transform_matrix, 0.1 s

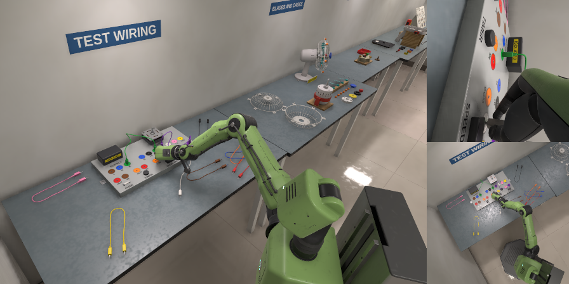R 618 -548 51, 30 -71 -64, 94 34 6, 2, tips 13 35 124, 16 60 126, 7 45 62, -10 43 56. Base. Camera 239 449 957, 11 -79 -61, -98 -20 9
matrix: -0.180 0.937 0.298 0.618 0.614 0.344 -0.710 -0.548 -0.768 0.055 -0.638 0.051; gripper: 0.002; thumb: 0.013 0.035 0.124; index: 0.016 0.060 0.126; middle: 0.007 0.045 0.062; ring: -0.010 0.043 0.056
base: 0.000 0.000 0.000

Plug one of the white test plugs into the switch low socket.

matrix: -0.191 0.931 0.311 0.620 0.611 0.360 -0.705 -0.550 -0.768 0.055 -0.638 0.060; gripper: 0.005; thumb: 0.013 0.033 0.124; index: 0.016 0.062 0.126; ring: -0.011 0.043 0.056
